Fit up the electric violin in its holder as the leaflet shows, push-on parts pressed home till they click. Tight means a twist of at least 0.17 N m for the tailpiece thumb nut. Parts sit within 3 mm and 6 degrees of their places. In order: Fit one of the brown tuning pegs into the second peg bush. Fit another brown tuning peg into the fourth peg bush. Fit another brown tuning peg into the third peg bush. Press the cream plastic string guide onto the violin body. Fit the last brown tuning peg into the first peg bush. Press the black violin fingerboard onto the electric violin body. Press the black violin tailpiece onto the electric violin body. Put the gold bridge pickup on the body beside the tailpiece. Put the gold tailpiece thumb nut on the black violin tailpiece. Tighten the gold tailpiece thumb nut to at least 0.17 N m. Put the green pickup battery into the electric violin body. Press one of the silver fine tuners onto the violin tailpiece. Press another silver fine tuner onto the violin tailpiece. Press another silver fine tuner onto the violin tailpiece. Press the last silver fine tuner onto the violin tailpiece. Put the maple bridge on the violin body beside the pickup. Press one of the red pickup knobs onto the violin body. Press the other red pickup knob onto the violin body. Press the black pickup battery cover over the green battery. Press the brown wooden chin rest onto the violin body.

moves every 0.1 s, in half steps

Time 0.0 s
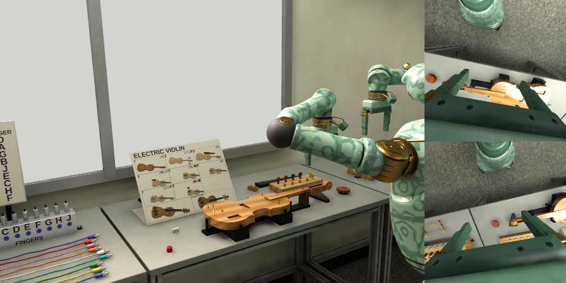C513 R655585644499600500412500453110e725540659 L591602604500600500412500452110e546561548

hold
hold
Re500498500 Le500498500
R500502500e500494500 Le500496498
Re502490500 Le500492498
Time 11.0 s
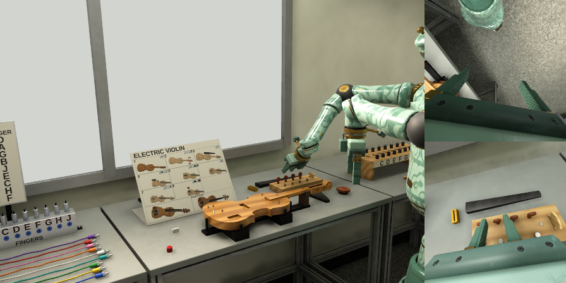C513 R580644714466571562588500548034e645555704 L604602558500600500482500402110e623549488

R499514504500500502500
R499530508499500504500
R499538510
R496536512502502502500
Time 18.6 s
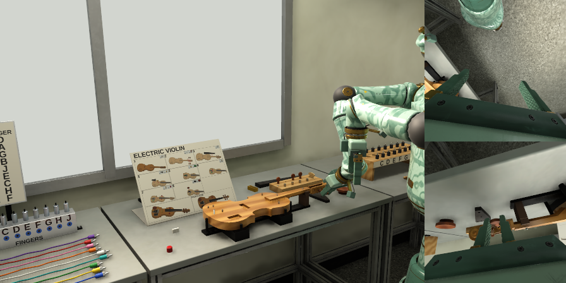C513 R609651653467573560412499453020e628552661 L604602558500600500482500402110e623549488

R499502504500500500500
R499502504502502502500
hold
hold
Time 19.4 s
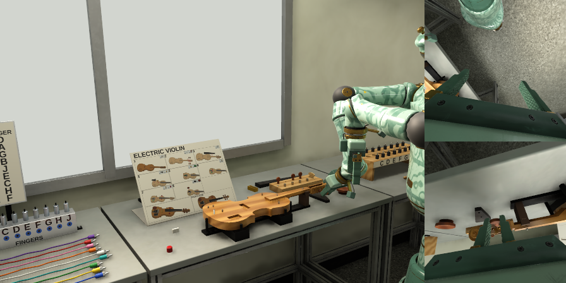C513 R609651653467573560412499453020e628552661 L604602558500600500481500402110e623549488

R500496498505502505500
R502496498506502503500
R502498498
hold
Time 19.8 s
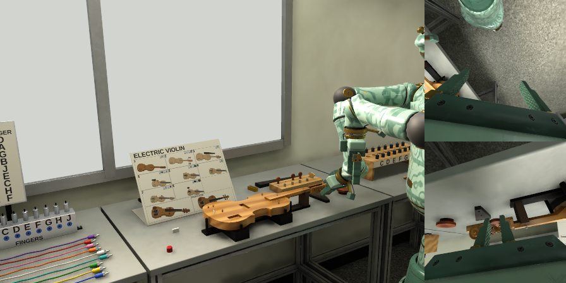C513 R609650653467570563411499454020e628552658 L604602558500600500481500402110e623549488

hold
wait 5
R500500498500498500500
R500500498500494498500
R501500496498494498500
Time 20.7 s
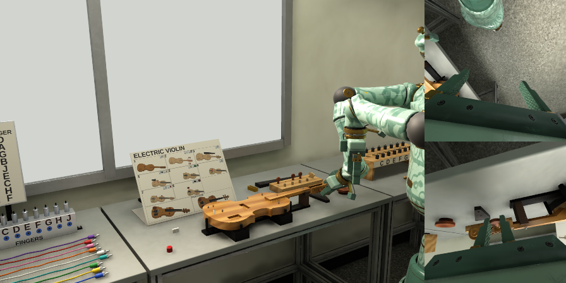C513 R609651653466570562412500452020e628552658 L604602558500600500482500402110e623549488

hold
R500500502500498500500
R497500508
R497500510
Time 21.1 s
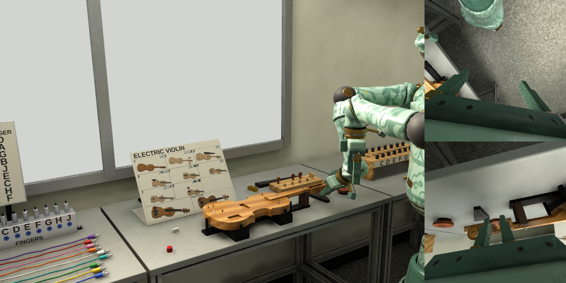C513 R608651653465571562413500451020e628552659 L604602558500600500482500402110e623549488

R494500511
R494500515
R491500519
R489500523
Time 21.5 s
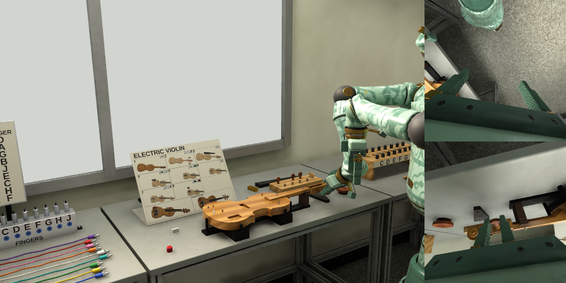C513 R608651653466572561413500450020e628551660 L604602558500600500482500402110e623549488

R486500526
R484500530
R499502504502500500500
R499502504502502502500
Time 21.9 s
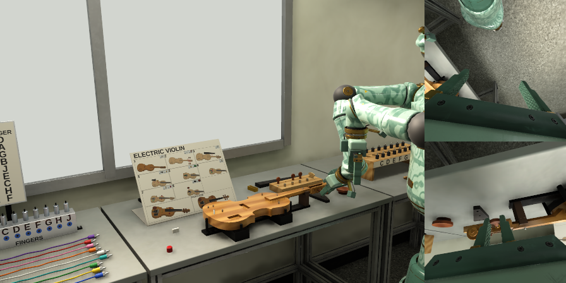C513 R608651653466572560413500450020e628551660 L604602558500600500482500402110e623549488

hold
hold
hold
hold
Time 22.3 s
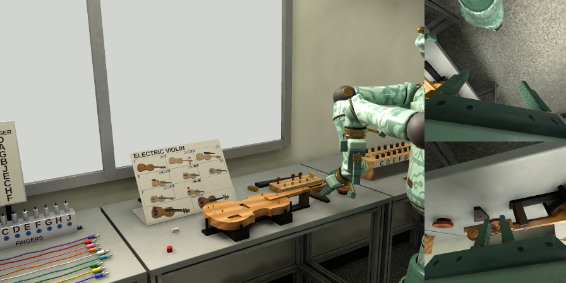C513 R608651653466572560413500451020e628551660 L604602558500600500481500402110e623549488

R497498506504500501500
hold
R497498506504502503500
hold
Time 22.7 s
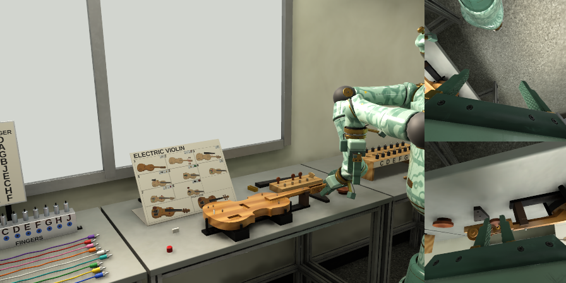C513 R608651653466571561413500451020e628552659 L604602558500600500482500402110e623549488

R499498508502500502500
R497498508
R495498505
R495496505
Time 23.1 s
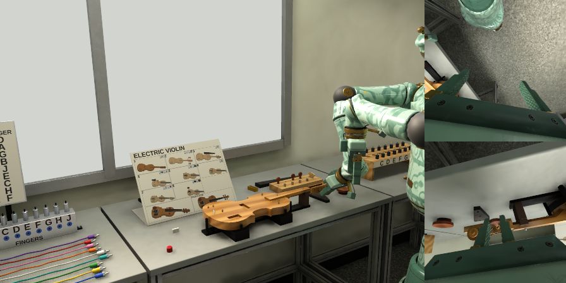C513 R608651653466571561413500451020e628552659 L604602558500600500482500402110e623549488

hold
R497494506
hold
hold
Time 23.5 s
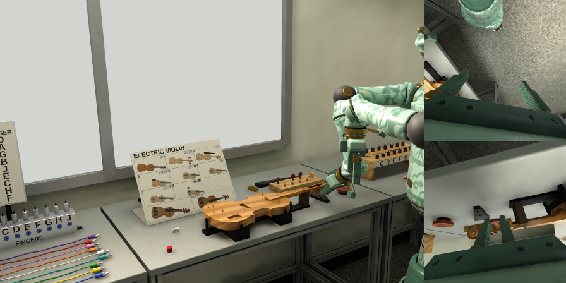C513 R608650653466571561413500451020e628551660 L604602558500600500482500402110e623549488

R499500508
R501500508
hold
R501504508
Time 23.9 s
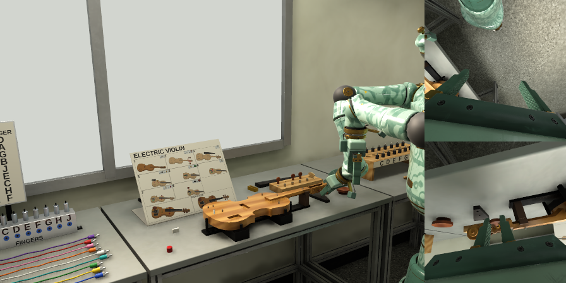C513 R608650653465571561413500450020e628551659 L604602558500600500482500402110e623549488

hold
R501506510
R499504508
R497502508
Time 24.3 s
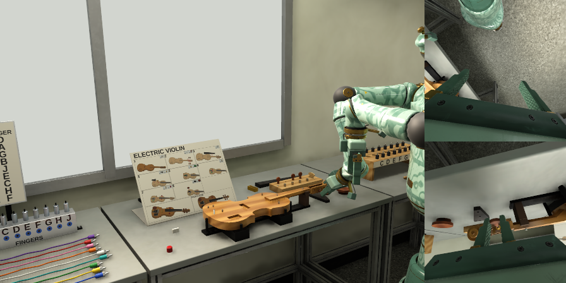C513 R608651653465571561413500450020e628552659 L604602558500600500482500402110e623549488

R495502505
R495500505
R493500505
R494498503
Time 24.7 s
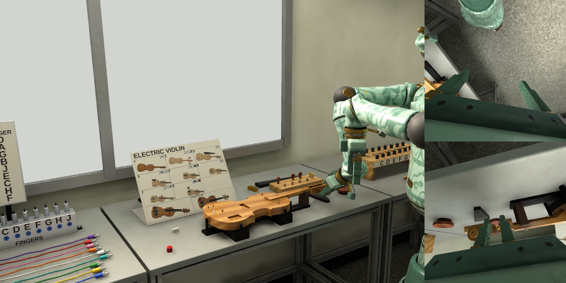C513 R608651653466571562413500451020e628552659 L604602558500600500481500402110e623549488

R492496503
hold
R493494505
R495494505
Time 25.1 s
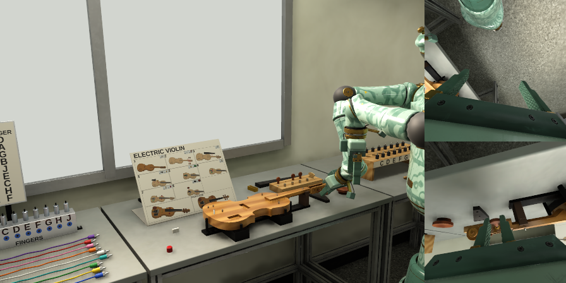C513 R608651653466571561413500451020e628552659 L604602558500600500482500402110e623549488

R497494506
hold
R499494506
R501496508
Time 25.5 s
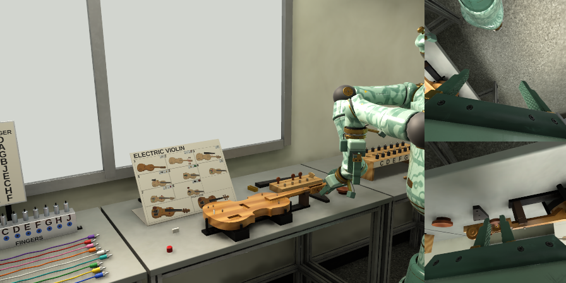C513 R608650653465571561413500451020e628551659 L604602558500600500482500402110e623549488

R503498508
R503500508
R505502511
hold
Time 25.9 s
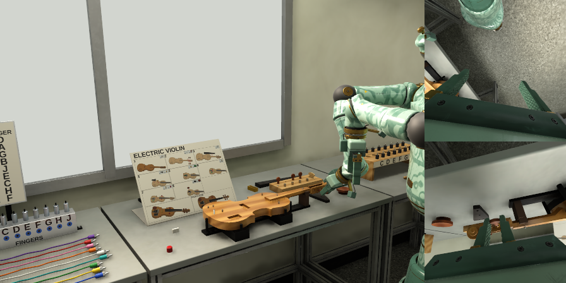C513 R608650653464571561413500450020e628551659 L604602558500600500482500402110e623549488

R505504511
R505506511
R503506508
R499504508
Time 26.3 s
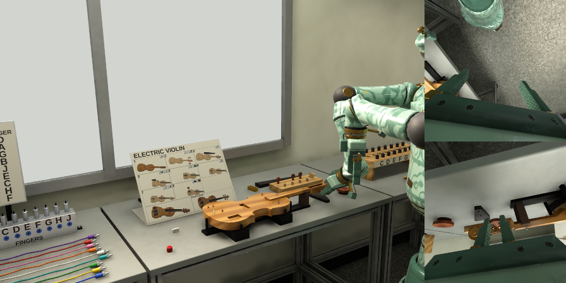C513 R609651654465571561413500450020e628551659 L604602558500600500482500402110e623549488

hold
R497504506
R495504505
R493504505
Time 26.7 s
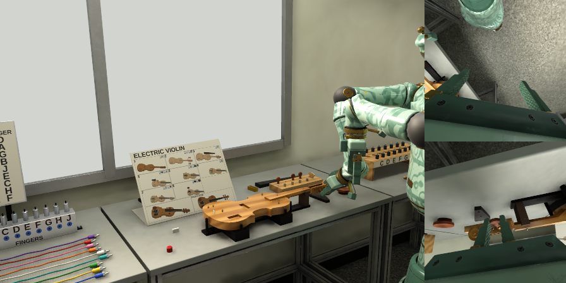C513 R609651654465571562413500451020e628552659 L604602558500600500481500402110e623549488

R494502503
R492500503
R492500503
R492500503
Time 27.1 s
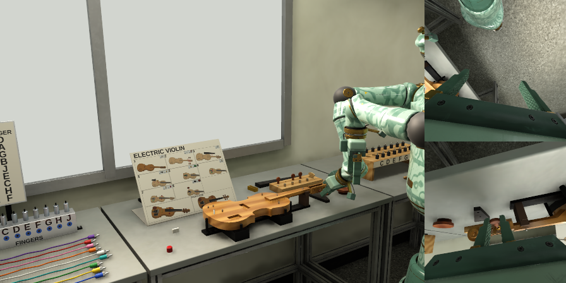C513 R608651653466571562413500451020e628552659 L604602558500600500481500402110e623549488

R492498503
R492498503
R494496503
hold
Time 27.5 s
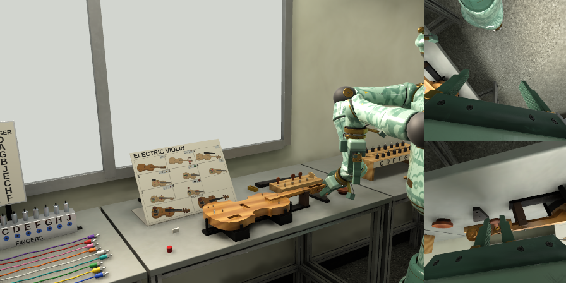C513 R608651653466571561413500451020e628552659 L604602558500600500482500402110e623549488

R495494505
hold
R497494506
R497494506
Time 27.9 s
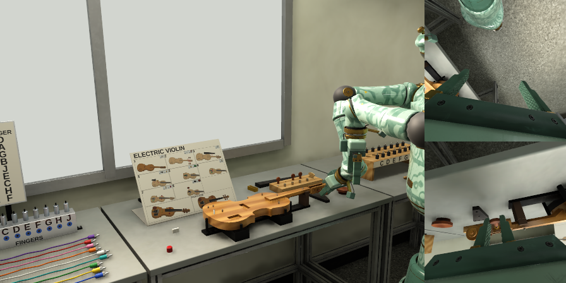C513 R608651653466571561413500451020e628551659 L604602558500600500482500402110e623549488

R499494508
hold
R501496508
R503496508
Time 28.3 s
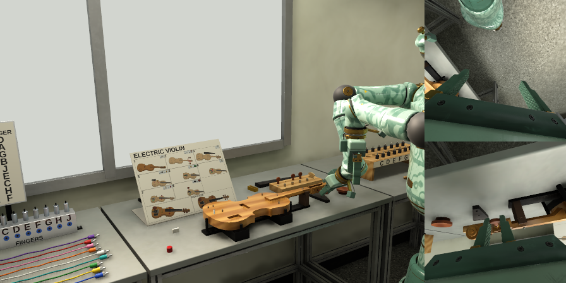C513 R608650653465571561413500450020e628551659 L604602558500600500482500402110e623549488

R505498511
hold
R501502508
R497502506
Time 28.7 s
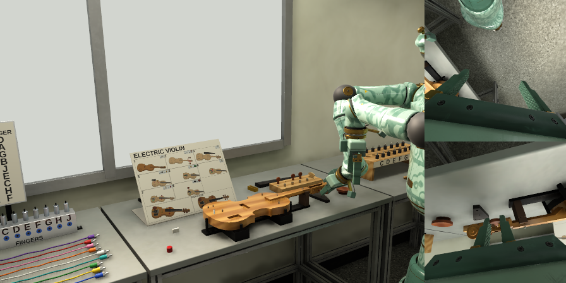C513 R608650653465571561413500450020e628551659 L604602558500600500482500402110e623549488

R497500506500502502500
hold
hold
R499502508
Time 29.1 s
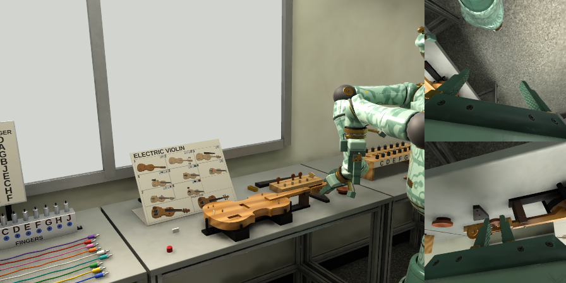C513 R608650653465571561413499451020e628551659 L604602558500600500481500402110e623549488

R501504508
R503506510
R503506510
R503506508
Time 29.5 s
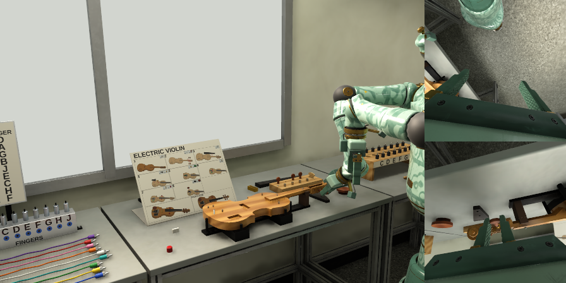C513 R608650654464571561413498450020e628551659 L604602558500600500482500402110e623549488

R501506508
hold
R497502506
R495500505
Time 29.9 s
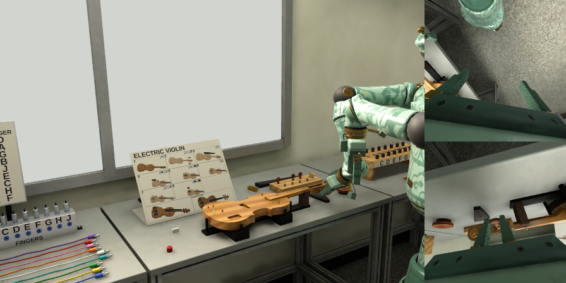C513 R608651654465571561413499451020e628552659 L604602558500600500482500402110e623549488

R493498505
R493498505499500504500
R494498503499500506500
R494498503
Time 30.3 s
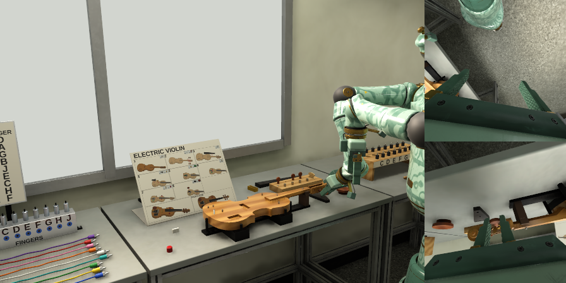C513 R608651654464571560413497451020e628552660 L604602558500600500481500402110e623549488

R492496503502500498500
R493496505505500495500
R495498505
R497498506499498504500
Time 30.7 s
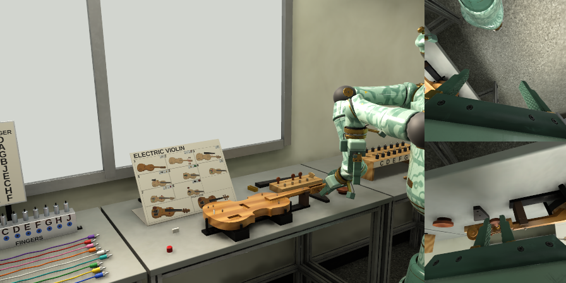C513 R608651653466571562413500451020e628551659 L604602558500600500482500402110e623549488

R495498505497498508500
R497500506
R499500508502500500500
R499498508505500495500
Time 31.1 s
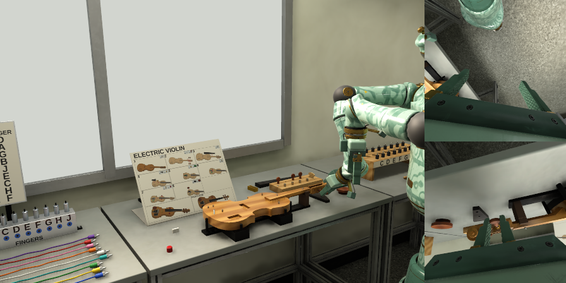C513 R608651653464571560413498450020e628551660 L604602558500600500482500402110e623549488

R499500508
R499502506502502502500
R499502508499502508500
hold
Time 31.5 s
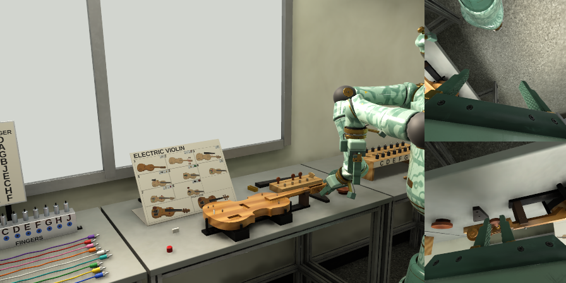C513 R608651653463571560413497451020e628551659 L604602558500600500482500402110e623549488

R499502508500500500500
R501502508503502494500
R499502508505502495500
R497502506502502498500
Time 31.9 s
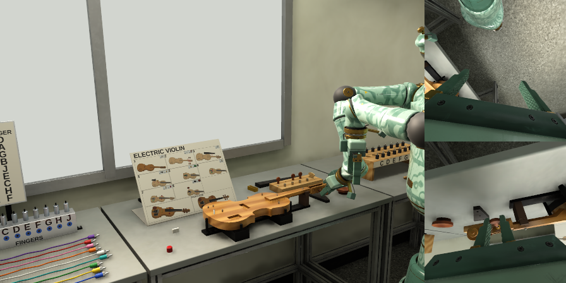C513 R608651653465571561413500451020e628551659 L604602558500600500482500402110e623549488

R497500506497500506500
R497500506495500507500
R495498505500500502500
R495498507503502496500
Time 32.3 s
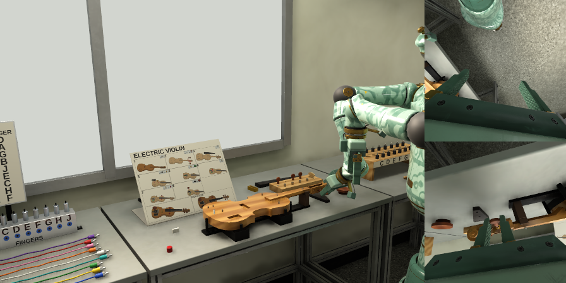C513 R608651653464571560413498451020e628551659 L604602558500600500481500402110e623549488

R497498506505502495500
R497496506504500499500
R497496506499500506500
R497496508497500508500
